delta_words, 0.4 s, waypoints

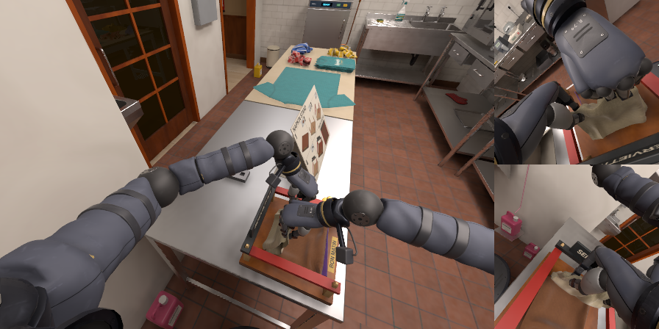R 111 531 257, -10 99 4, -93 -11 36, 0, tips 14 37 125, 17 51 125, 7 45 63, -10 43 56, -22 42 51. L 154 531 355, -10 99 3, -93 -11 36, 0, tips 15 -37 125, 17 -52 126, 6 -45 62, -10 -43 56, -22 -41 51. Base. Head 14 45. Camera 689, 0 71 71, 100 0 0

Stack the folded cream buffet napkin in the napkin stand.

R right 50 down 53 near 19 tipaway 3 tipleft 7t503524491i504479490m500500500r500500500l500500500 L right 50 down 53 near 20 tipaway 3 tipleft 7t502476490i503523490m500500500r500500500l501501501 B500500500
